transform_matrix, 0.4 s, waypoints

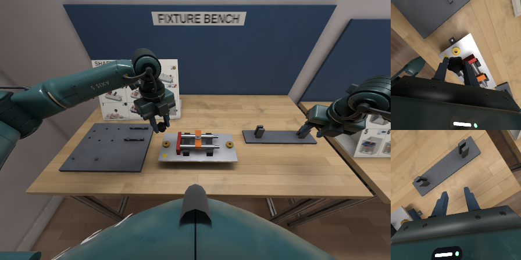R 431 -398 153, 37 -17 -91, -40 -92 1, 38. L 456 120 155, 0 0 -100, 68 -74 0, 35. Base. Head 0 46. Camera 110 0 491, 70 0 -72, 0 -100 0
right matrix: 0.838 -0.399 0.373 0.431 -0.360 -0.917 -0.171 -0.398 0.410 0.009 -0.912 0.153; gripper: 0.038
left matrix: 0.738 0.675 -0.001 0.456 0.675 -0.738 0.000 0.120 -0.001 0.000 -1.000 0.155; gripper: 0.035
base: 0.000 0.000 0.000
head: 0.000 0.798

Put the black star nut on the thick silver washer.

right matrix: 0.838 -0.398 0.373 0.431 -0.360 -0.917 -0.170 -0.398 0.410 0.008 -0.912 0.152
left matrix: 0.625 0.781 0.006 0.451 0.781 -0.625 -0.007 0.026 -0.002 0.009 -1.000 0.155; gripper: 0.001
head: 0.002 0.797
